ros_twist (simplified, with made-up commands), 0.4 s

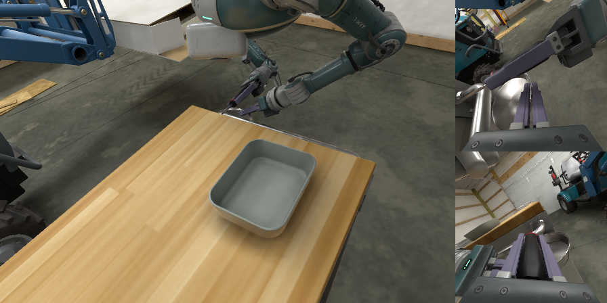R 65 -41 899, 92 40 0, 32 -74 -60, 30. L 34 -38 844, 31 -76 -57, -93 -12 -35, 4. Camera 419 609 1395, -30 -66 -69, -84 53 -14

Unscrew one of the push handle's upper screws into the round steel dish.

right_twist: {linear: {x: -0.001, y: 0.000, z: 0.002}, angular: {x: 1.91, y: 0.81, z: -0.03}}
right_gripper: {position: 0.000}
left_twist: {linear: {x: 0.000, y: 0.000, z: 0.000}, angular: {x: 0.00, y: 0.00, z: 0.00}}
left_gripper: {position: 0.000}
